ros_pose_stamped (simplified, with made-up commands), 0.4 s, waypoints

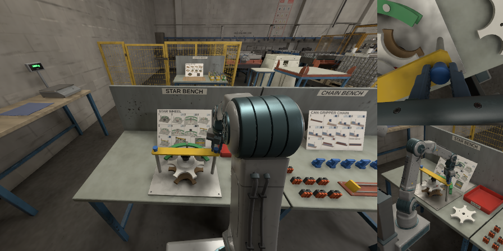R 491 -36 203, 0 0 -100, -44 -90 0, 26. Base. Camera 12 144 689, 83 -6 -56, -7 -100 0
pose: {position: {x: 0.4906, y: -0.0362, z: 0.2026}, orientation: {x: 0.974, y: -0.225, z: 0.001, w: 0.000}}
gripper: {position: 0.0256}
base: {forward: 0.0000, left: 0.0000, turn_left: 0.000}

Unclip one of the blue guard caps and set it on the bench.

pose: {position: {x: 0.4904, y: -0.0360, z: 0.2284}, orientation: {x: 0.974, y: -0.225, z: 0.001, w: 0.000}}
gripper: {position: 0.0139}
base: {forward: 0.0002, left: 0.0000, turn_left: 0.001}
